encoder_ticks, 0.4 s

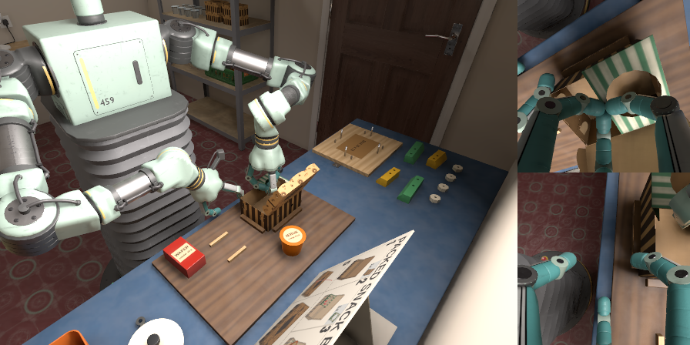R joints 67 17 -95 113 -129 59 -79, 342 128 53, -10 60 -79, 92 -25 -31, 74, tips 0 -45 147, 38 22 146, -38 23 147. L joints 66 46 -74 118 -145 116 127, 429 212 84, 2 -1 -100, -12 99 -1, 2, tips 0 11 133, 6 -4 133, -7 -4 133. Torso joints 362. Base. Camera 922 -250 657, -60 53 -60, 67 75 -1
2809,2240,968,3329,578,2718,1152,74,0,-45,147,38,22,146,-38,23,147,2797,2576,1203,3394,394,3370,3490,2,0,11,133,6,-4,133,-7,-4,133,362,0,0,2048

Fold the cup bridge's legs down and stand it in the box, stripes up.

2809,2240,968,3329,578,2718,1152,74,0,-46,147,39,23,147,-38,23,146,2774,2566,1198,3351,384,3337,3476,0,0,7,130,1,0,129,-3,-2,130,362,0,0,2048
